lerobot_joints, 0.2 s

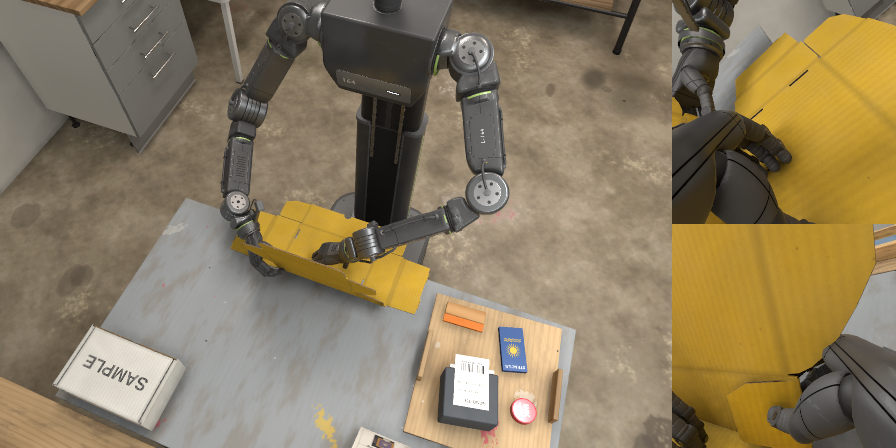R joints 18 30 -33 77 98 -35 -4, 525 -97 908, -10 86 -50, 99 11 0, 5, tips 12 36 103, 17 61 105, 2 47 106, -10 54 101, -23 54 92. L joints 58 30 -94 85 87 -37 -39, 454 15 875, 0 -1 -100, -9 100 -1, 52, tips 12 -3 104, 17 -68 106, 3 -69 105, -11 -68 102, -23 -70 92. Torso joints 857. Base. Camera 1042 275 2109, -49 -20 -85, -37 93 -1
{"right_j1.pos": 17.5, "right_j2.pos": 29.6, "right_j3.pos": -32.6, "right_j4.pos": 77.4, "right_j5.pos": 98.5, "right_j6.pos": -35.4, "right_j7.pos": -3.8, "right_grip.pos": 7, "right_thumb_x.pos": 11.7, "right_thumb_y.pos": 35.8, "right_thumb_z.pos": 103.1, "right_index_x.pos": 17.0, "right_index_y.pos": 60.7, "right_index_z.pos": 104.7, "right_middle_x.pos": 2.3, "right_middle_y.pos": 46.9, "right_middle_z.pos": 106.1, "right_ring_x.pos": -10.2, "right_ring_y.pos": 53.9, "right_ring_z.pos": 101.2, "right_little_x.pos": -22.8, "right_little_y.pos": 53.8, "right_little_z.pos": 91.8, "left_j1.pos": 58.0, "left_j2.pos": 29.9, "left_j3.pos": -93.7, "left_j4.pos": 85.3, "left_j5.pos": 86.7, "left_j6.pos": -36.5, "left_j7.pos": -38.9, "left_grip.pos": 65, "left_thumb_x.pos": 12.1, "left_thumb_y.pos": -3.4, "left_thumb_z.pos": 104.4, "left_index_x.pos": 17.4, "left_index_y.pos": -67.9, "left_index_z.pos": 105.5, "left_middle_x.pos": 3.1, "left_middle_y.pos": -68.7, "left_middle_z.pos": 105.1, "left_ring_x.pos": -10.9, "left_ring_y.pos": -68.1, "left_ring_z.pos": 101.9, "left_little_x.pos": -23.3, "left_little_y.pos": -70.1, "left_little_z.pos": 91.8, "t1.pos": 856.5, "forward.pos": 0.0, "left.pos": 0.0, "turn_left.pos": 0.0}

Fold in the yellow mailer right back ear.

{"right_j1.pos": 14.4, "right_j2.pos": 24.0, "right_j3.pos": -23.3, "right_j4.pos": 77.5, "right_j5.pos": 89.6, "right_j6.pos": -41.8, "right_j7.pos": -2.3, "right_grip.pos": 0, "right_thumb_x.pos": 13.1, "right_thumb_y.pos": 48.1, "right_thumb_z.pos": 98.8, "right_index_x.pos": 17.0, "right_index_y.pos": 60.2, "right_index_z.pos": 104.7, "right_middle_x.pos": 4.3, "right_middle_y.pos": 33.4, "right_middle_z.pos": 99.8, "right_ring_x.pos": -10.2, "right_ring_y.pos": 53.5, "right_ring_z.pos": 101.0, "right_little_x.pos": -23.6, "right_little_y.pos": 53.0, "right_little_z.pos": 91.8, "left_j1.pos": 57.5, "left_j2.pos": 29.5, "left_j3.pos": -94.2, "left_j4.pos": 84.1, "left_j5.pos": 86.3, "left_j6.pos": -36.5, "left_j7.pos": -39.2, "left_grip.pos": 66, "left_thumb_x.pos": 12.1, "left_thumb_y.pos": -5.4, "left_thumb_z.pos": 104.4, "left_index_x.pos": 16.9, "left_index_y.pos": -66.9, "left_index_z.pos": 106.1, "left_middle_x.pos": 2.6, "left_middle_y.pos": -71.4, "left_middle_z.pos": 105.8, "left_ring_x.pos": -10.9, "left_ring_y.pos": -67.9, "left_ring_z.pos": 101.9, "left_little_x.pos": -23.2, "left_little_y.pos": -70.4, "left_little_z.pos": 91.8, "t1.pos": 855.3, "forward.pos": 0.0, "left.pos": 0.0, "turn_left.pos": 0.0}
